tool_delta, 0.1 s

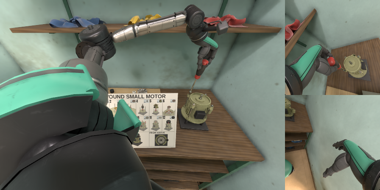R 419 100 -261, 0 100 0, 76 0 66, 96, tips 15 -12 123, 21 106 124, 4 106 125, -13 107 122, -28 104 102. L 286 198 460, 9 100 3, -92 9 -38, 14, tips 13 -26 125, 15 -66 126, 7 -45 63, -10 -43 56, -22 -42 51. Base. Head 57 39. Camera 581, 0 63 77, 100 1 0

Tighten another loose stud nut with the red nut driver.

R500501500 L499500503497501515486t505459482i508542478m500500500r500500500l500500500 B500500500 E500500
